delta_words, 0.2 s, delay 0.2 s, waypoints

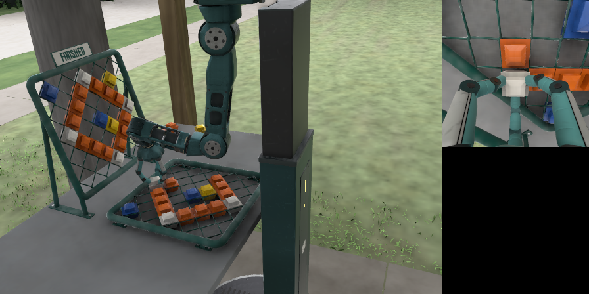R -298 741 1310, 1 100 0, -19 0 -98, 35, tips 0 -26 152, 24 14 152, -21 12 151. Base. Camera 803, -3 43 90, 100 7 0

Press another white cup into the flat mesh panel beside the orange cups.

R down 34 tipaway 0 close 14t500520491i477482486m518490491 B500500500
